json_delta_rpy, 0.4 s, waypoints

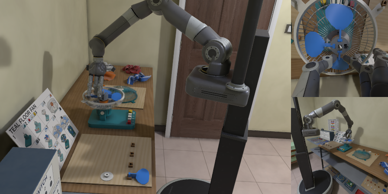R 692 72 196, -3 13 -99, -36 92 13, 18, tips 0 -20 175, 30 106 171, 0 21 178, -30 106 172. Base. Camera -50 1240 805, 32 -85 -42, -93 -37 6

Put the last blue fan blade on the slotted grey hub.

{"arm": {"position": {"x": -42.7, "y": 39.2, "z": 31.1}, "rotation": {"roll": -0.4, "pitch": -0.1, "yaw": -17.5}, "grip": 0.24, "thumb": {"thumb_x": 0.0, "thumb_y": -10.3, "thumb_z": -0.1}, "index": {"index_x": 0.0, "index_y": 17.8, "index_z": -14.0}, "middle": {"middle_x": 0.0, "middle_y": 7.1, "middle_z": 0.7}, "ring": {"ring_x": 0.0, "ring_y": 16.2, "ring_z": -12.7}}, "base": {"forward": 0.1, "left": 0.0, "turn_left": 0.0}}
